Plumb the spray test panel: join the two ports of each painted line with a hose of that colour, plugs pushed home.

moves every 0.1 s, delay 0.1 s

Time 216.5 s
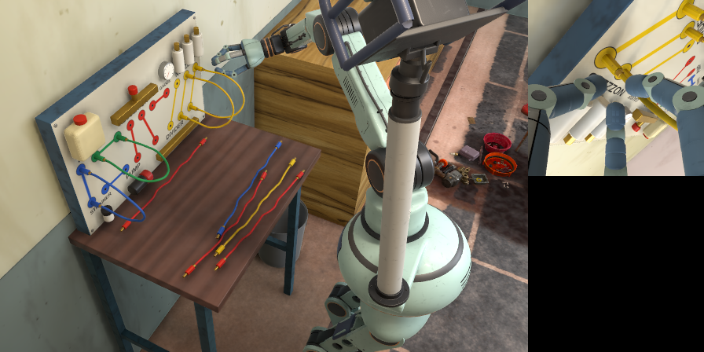C544 R467718599405524479527528408020t500482646i515509646m484509647e550657542

R526476467516484500500
R518486455519481501500
R510498447519478501500
R504508444518478501500
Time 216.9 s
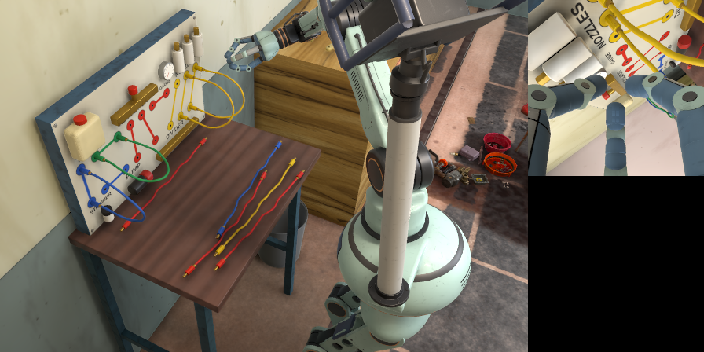C544 R478711581413530461549551430020t500482646i515509646m484509647e552646534

R501512444518478501500
R500516444518478501500
R499519445518478502500
R498521446518478502500
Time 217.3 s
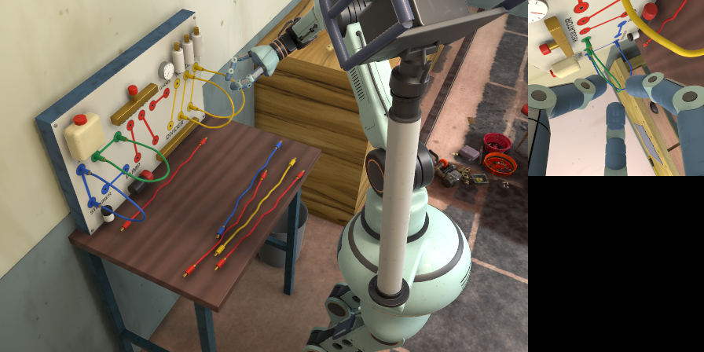C544 R479717559425539447563565458020t500482646i515509646m484509647e549639526

R497523446518478501500
R497523446518479501500
R497524447518479502500
R498524449517478502500
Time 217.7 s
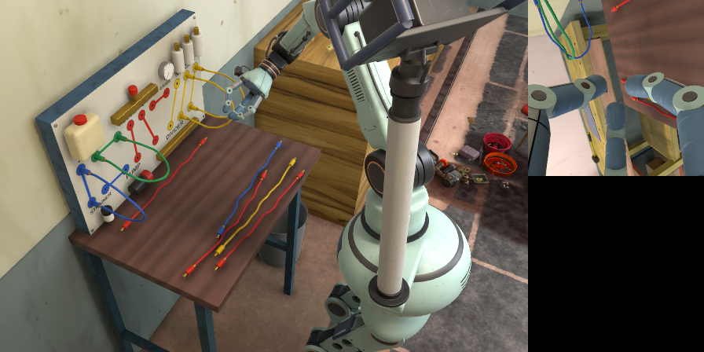C544 R479727536441553439567574499020t500482646i515509646m484509647e544634517

R499524448517478502500
R499525447518478502500
R499525448518478502500
R499526449517479502500
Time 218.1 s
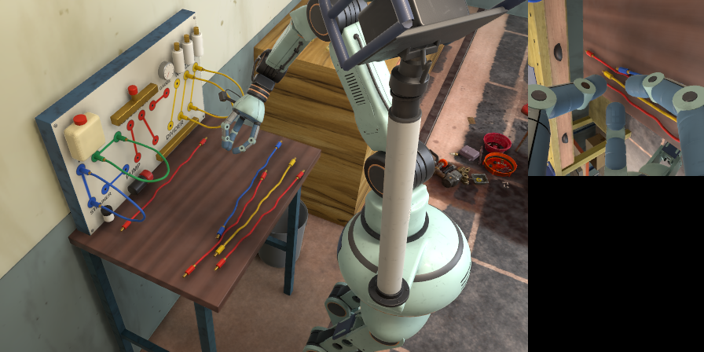C544 R479738513459567438558571539020t500482646i515509646m484509647e539630506

R500527450517479502500
R500530453516480502500
R500531460513484502500
R499530473507490502500
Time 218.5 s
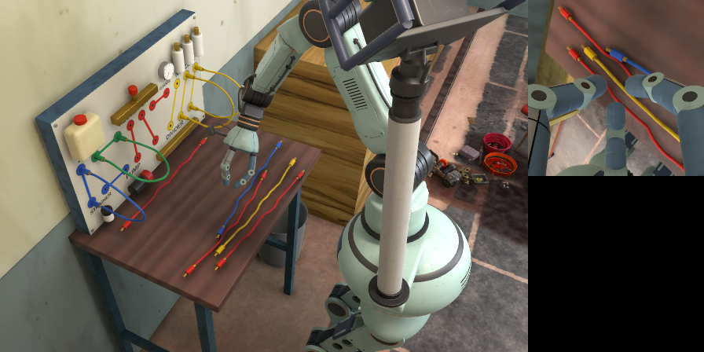C544 R480751492474580446539560570020t500482646i515509646m484509647e534629497

R498527487503496501500
R498520496
R499512499
R499505500499501500500
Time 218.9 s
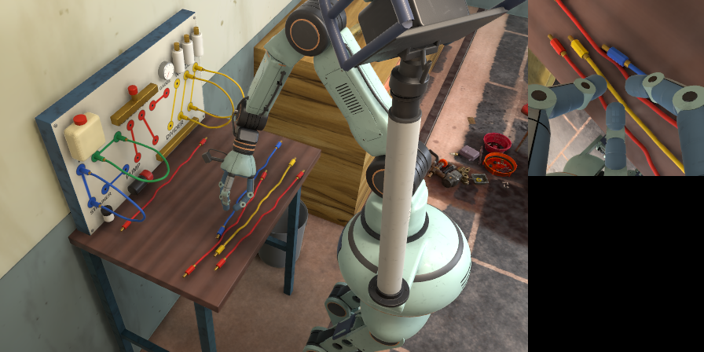C544 R479761487477582448533557575020t500482646i515509646m484509647e528633498

R500501500
hold
hold
R498502498499499501500
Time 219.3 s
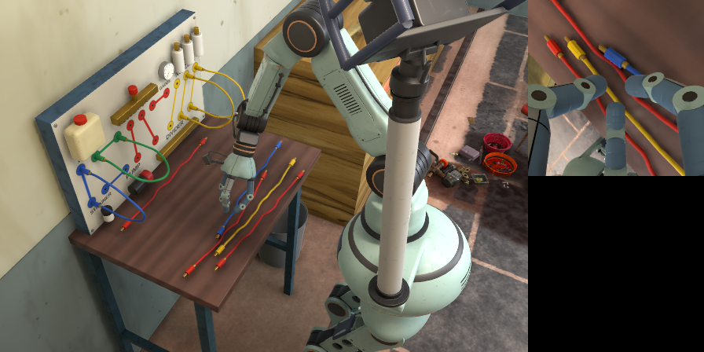C544 R479762487476582448534558574020t500482646i515509646m484509647e528633498

R496505495497498501500
R494509492494497502500
R492512490492496503500
R491514489492495504500
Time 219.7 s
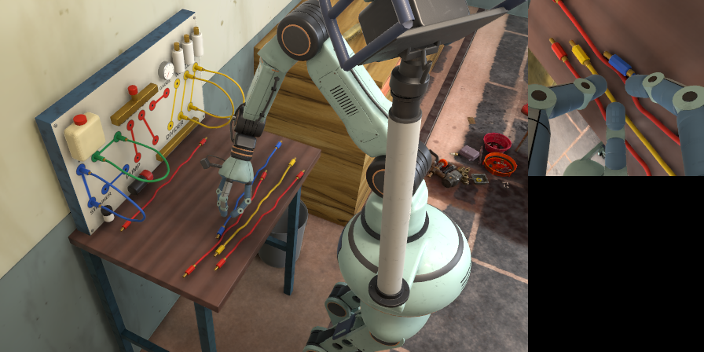C544 R477766483477577440529564571020t500482646i515509646m484509647e523639501

R491514489492496504500
R492513492494497502500
R493512497
R493509502500500501500
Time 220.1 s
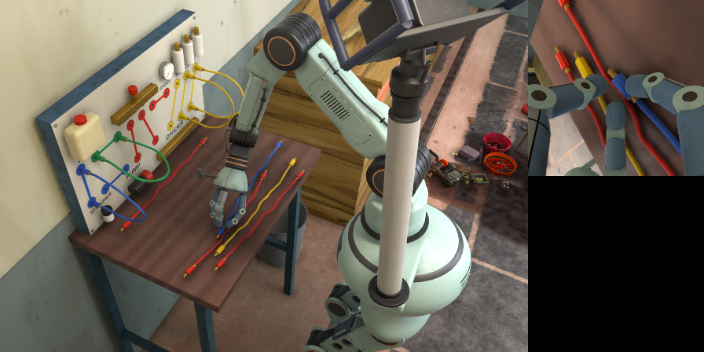C544 R473771480478571433524571567020t500482646i515509646m484509647e517647504

R494506504
R496505506
R499506507m501501500
R501505506m501502500
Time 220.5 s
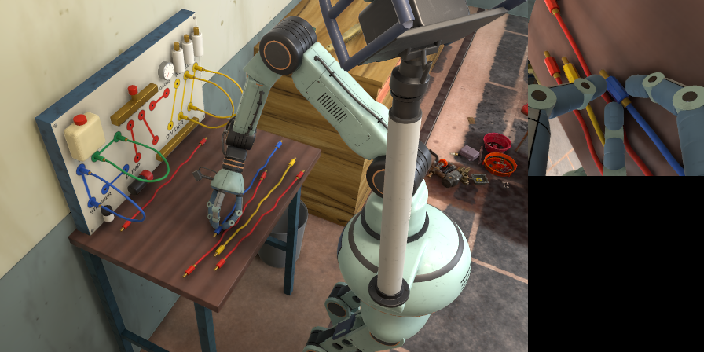C544 R472774482477571433523571567020t500482646i515509646m484508647e515649506

R502503503
R501502501
hold
Ri500502501m500503501
Ri500503501m500504501
Rt500502500i493498500m507498500
R500501500i490497498m510497497
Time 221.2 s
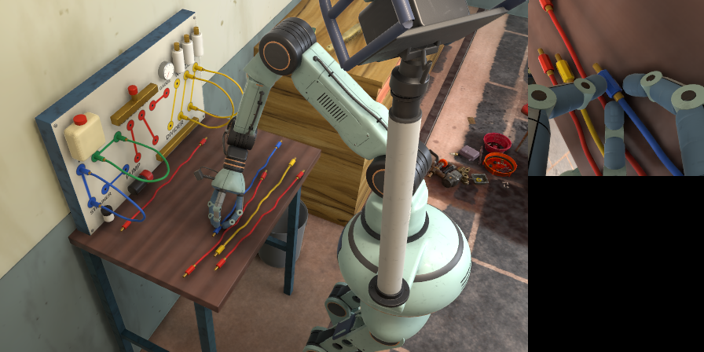C544 R472774483477571433523571567018t500482646i515507646m485507646e515650507

Ri491498498
Ri494499498m506498498
hold
hold
hold
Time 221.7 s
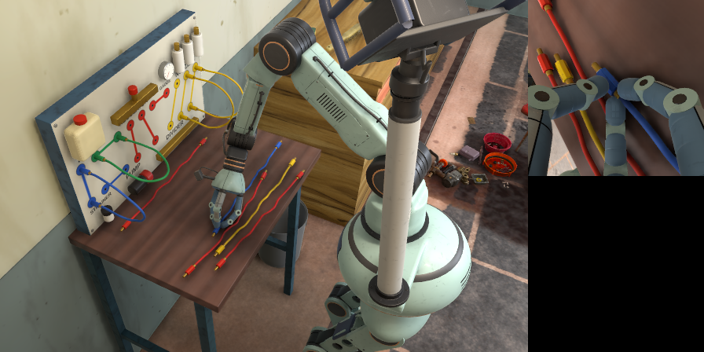C544 R472774483477571433523571567009t500484646i510505646m491505646e515650507

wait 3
R501497500
R501494500500499500500
R500488500
R498484500499502499500
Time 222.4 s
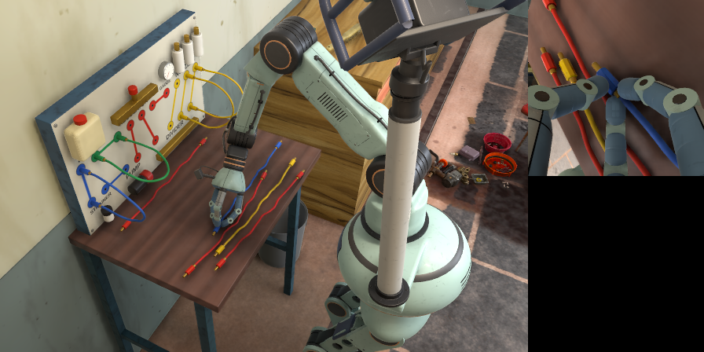C544 R472771483477571433523571567009t500484646i510505646m491505646e516648506

R490482499494510498500
R481483498488518496500
R475487498484522495500
R473491499484523495500
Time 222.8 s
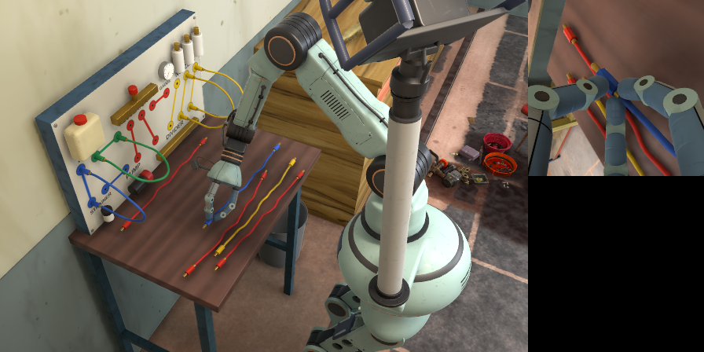C544 R465765482466562430540577549009t500484646i510505646m491505646e517647506

R473493499484524494500
R474493499484524494500
R473494499483524495500
R472495499483524495500
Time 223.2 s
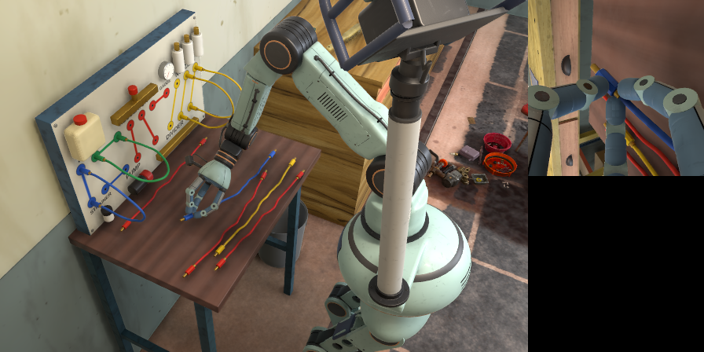C544 R452761481446550432559580511009t500484646i510505646m491505646e515650506

R473495500484523495500
R473495500483524495500
R473495500483524495500
R473495501484523495500
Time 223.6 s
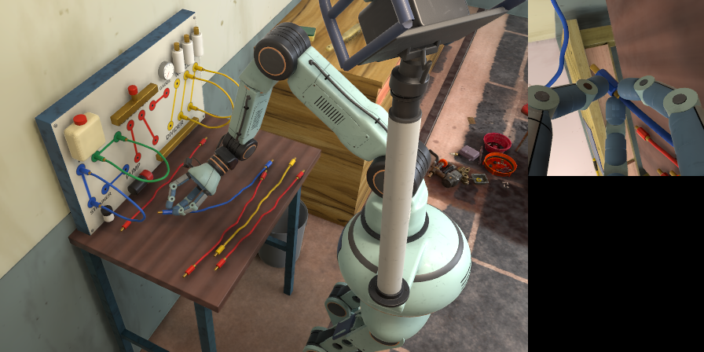C544 R440759482428539443563572470009t500484646i510505646m491505646e511652504

R473495501483523495500
R472495501483523495500
R471494501483523495500
R470493503483523495500
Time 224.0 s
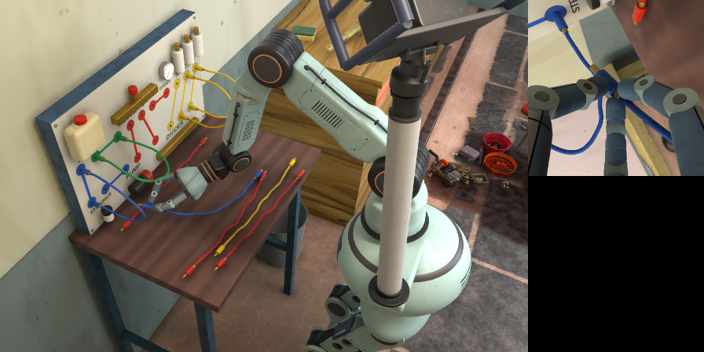C544 R426756483413534464549552430009t500484646i510505646m491505646e508653497

R466491506484522495500
R464490508486520495500
R468493510491512497500
R474497511
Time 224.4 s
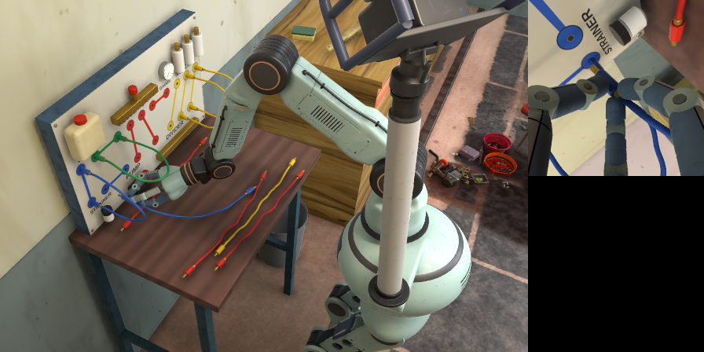C544 R413753486409534478534536413009t500484646i510505646m491505646e506653491

R484499509
R492500505
R497500502
hold
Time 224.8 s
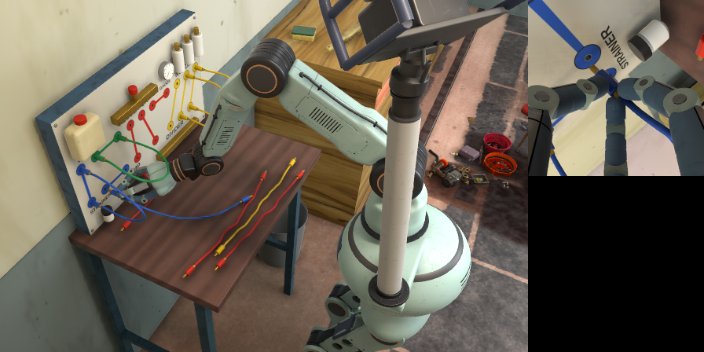C544 R408753489409534478534536413009t500484646i510505646m491505646e505655492

hold
R499501501
R497502502500501499500
R496502503
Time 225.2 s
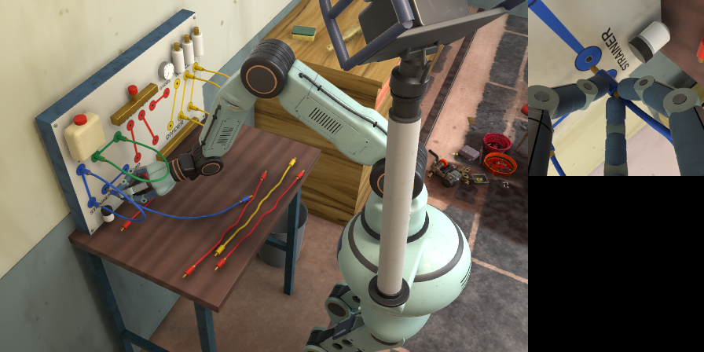C544 R407753489409535479534536413009t500484646i510505646m491505646e504655492

R495501503
R495500503
R495499502
R496499501
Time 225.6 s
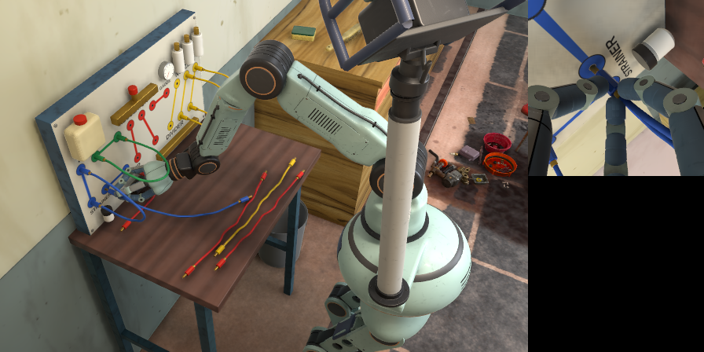C544 R405753490409535479534536413009t500484646i510505646m491505646e504656492

R498500501m506498497
R498500501m507497497
Rm508497497
Rm508497497
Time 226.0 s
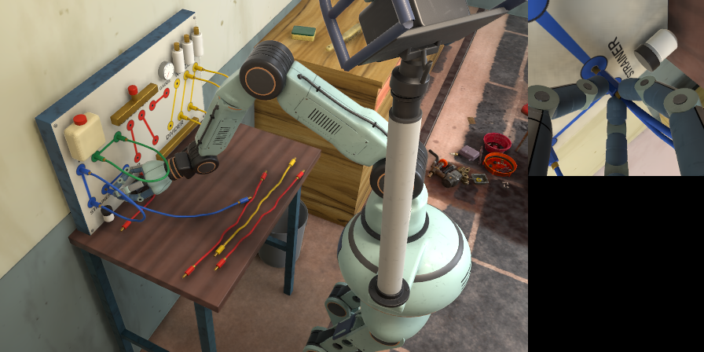C544 R405753490409535479534536413009t500484646i510506646m492506646e504656492

R499500501i494498498m508497497
Rm509496496
R498499502
R496498503i493498497m509496496
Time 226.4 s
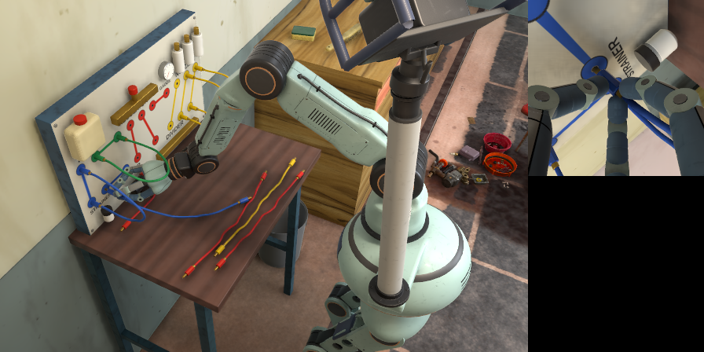C544 R405753491409535479534536413009t500484646i511506647m493506646e504656492

R495497504
R494497505i492498497m509496496
R493498506m509496496
R492499506i491497497
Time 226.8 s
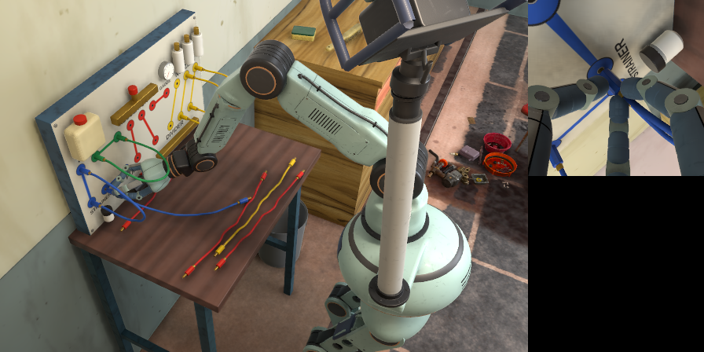C544 R404752492409535479534536413011t500484646i511508647m494508647e504656493

R491499505i491495497m509494496
R490499505i491493496
R490499505m508491495
R490499506
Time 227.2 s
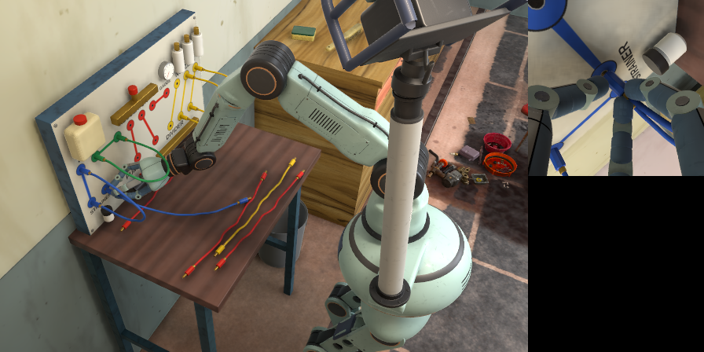C544 R403752492409536478535535413014t500484646i511511648m494512647e504657493

R490500505
hold
hold
R490499505
R490498505
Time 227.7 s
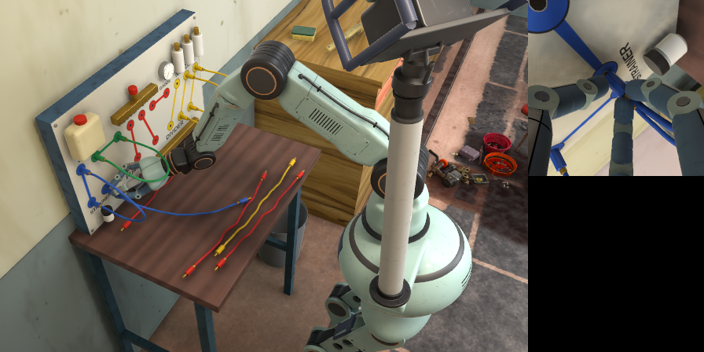C544 R403752493409536478535535413015t500484646i511512648m494512647e504657494

R490497505
R490497505
hold
R492499504
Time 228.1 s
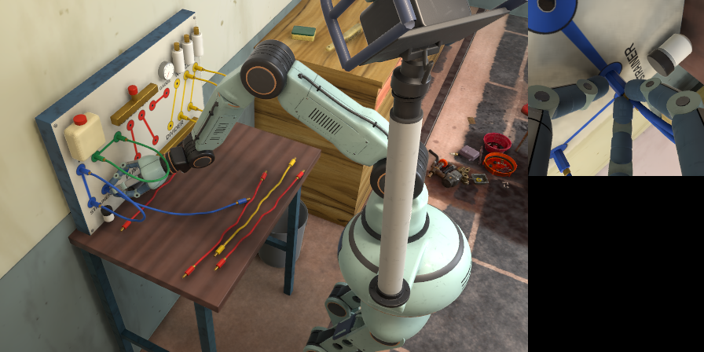C544 R402752493409536478535535413014t500484646i511511648m494511647e504657494

hold
hold
hold
R493499503t500498500i505498498m491500499
Ri506498498m489500499
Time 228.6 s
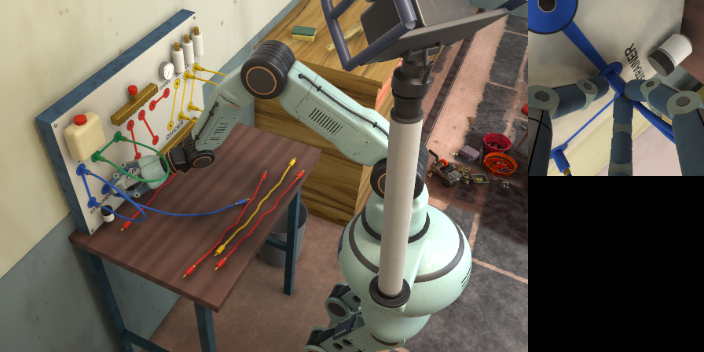C544 R402751493409536478535535413015t500484646i511512647m493512647e504657494

R495500502m488499499
R500501499m493498500
R503500498i503494500m499498500
R506500499i502495500
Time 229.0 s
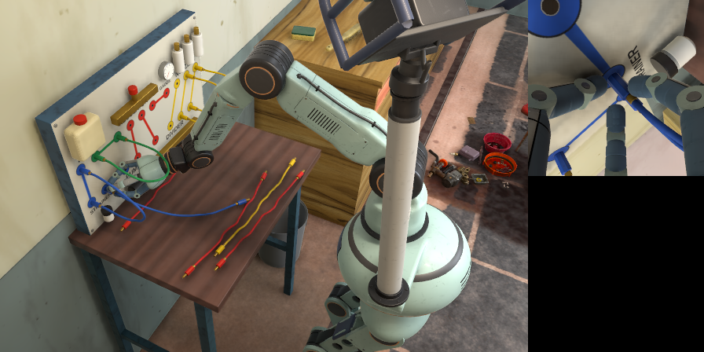C544 R401752493409535479534536413022t500482646i517510646m482509646e504657493

R508498500i499498500m502500500
R508497501i498501501
R509496502
R511495502
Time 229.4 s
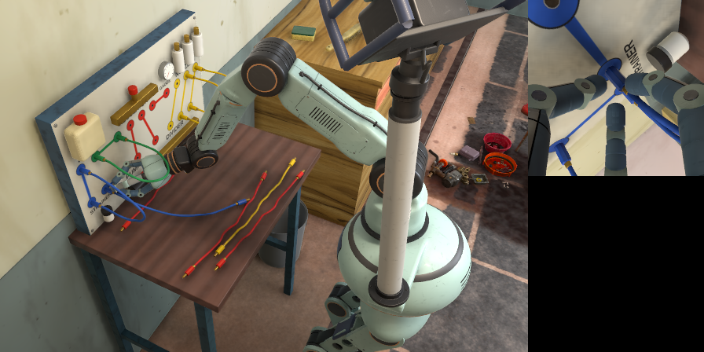C544 R405750494409535479534536413021t500482646i516509647m484509646e506654494

R515494501
R518495502
R523503507499502495500
R527513512497506489500
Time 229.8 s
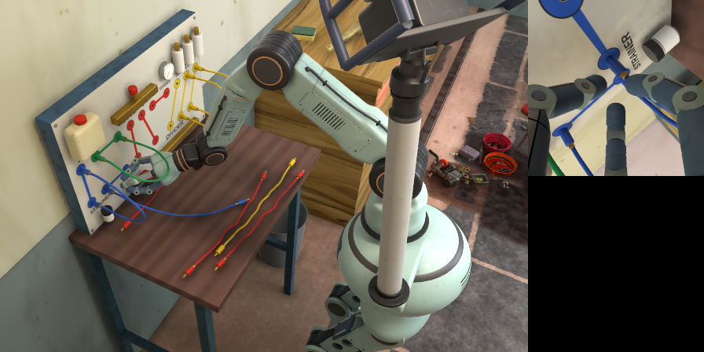C544 R413749495409537480533534412020t500482646i516509647m484509646e509650495

R528521515496510482500
R526524516496513477500
R525521514496515475500
R523515511497516475500
